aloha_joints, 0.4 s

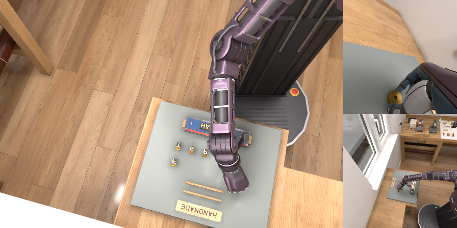R joints 17 33 -15 68 60 -49 -41, 505 -283 37, 1 1 -100, 87 50 1, 13, tips 13 22 105, 12 58 107, 6 37 62, -8 34 55, -18 33 50. Torso joints 835. Base. Camera 661 -484 1071, -35 0 -94, 0 100 0
[0.294, 0.577, -0.261, 1.181, 1.048, -0.857, -0.712, 0.16, 0.013, 0.022, 0.105, 0.012, 0.058, 0.107, 0.006, 0.037, 0.062, -0.008, 0.034, 0.055, -0.018, 0.033, 0.050, 0.835, 0.000, 0.000, 0.000]

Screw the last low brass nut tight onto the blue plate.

[0.283, 0.597, -0.259, 1.236, 1.029, -0.887, -0.664, 0.00, 0.013, 0.030, 0.103, 0.014, 0.044, 0.103, 0.006, 0.037, 0.060, -0.008, 0.034, 0.053, -0.018, 0.033, 0.048, 0.834, 0.000, 0.000, 0.000]
